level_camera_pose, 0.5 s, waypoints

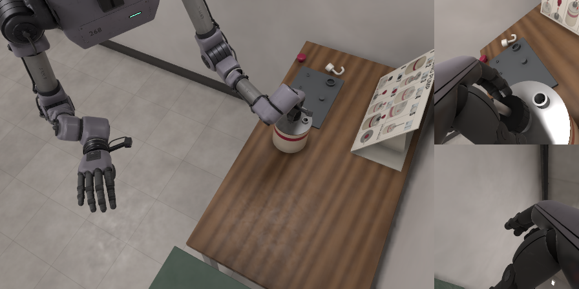R -305 776 324, 17 46 -87, 25 -87 -42, 96, tips 15 -12 123, 26 105 124, 5 106 125, -16 106 122, -40 102 103. L 209 1063 778, 0 100 -1, -44 -1 -90, 57, tips 15 -11 125, 24 -82 126, 5 -82 125, -11 -40 66, -27 -37 60. Base. Camera 1240, -6 85 52, 100 7 0
R424694331517546413525413458096t500500500i500500500m500500500r500500500l500500500 L552766444500600499456499410057t500500500i500500500m500500500r500500500l500500500 B500500500

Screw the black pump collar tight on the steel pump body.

L552766444500600500456500410046t500495500i500506500m500506500
